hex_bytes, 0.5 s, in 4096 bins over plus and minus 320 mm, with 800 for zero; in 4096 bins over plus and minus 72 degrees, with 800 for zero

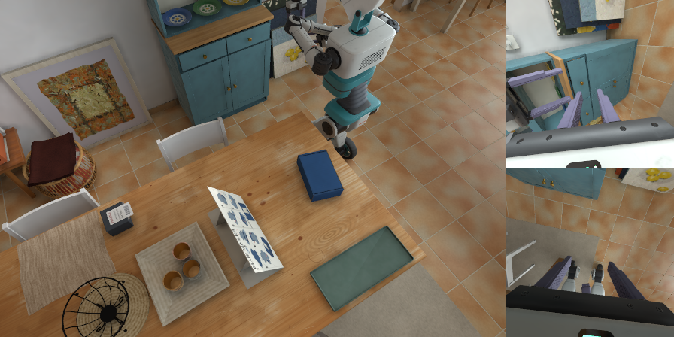R 264 1223 1790, 7 99 -12, 84 1 55, 90. L 323 1253 1704, -66 53 53, 30 84 -45, 36. Base. Camera 1429, -1 86 50, 100 1 0

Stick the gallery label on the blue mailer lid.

7FD7FD8008008008004CB7FC800800800800800B7FB6488A9F5
